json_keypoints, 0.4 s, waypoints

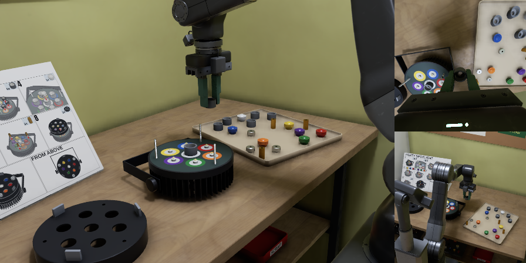R 564 -37 154, 0 -1 -100, -16 -99 1, 28. Base. Camera -49 677 414, 64 -69 -34, -74 -67 -4
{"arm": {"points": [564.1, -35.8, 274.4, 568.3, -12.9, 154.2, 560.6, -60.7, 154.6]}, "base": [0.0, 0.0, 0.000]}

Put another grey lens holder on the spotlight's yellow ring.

{"arm": {"points": [553.1, 114.0, 264.7, 553.7, 123.4, 144.6, 553.5, 103.1, 144.7]}, "base": [0.0, 0.2, 0.000]}
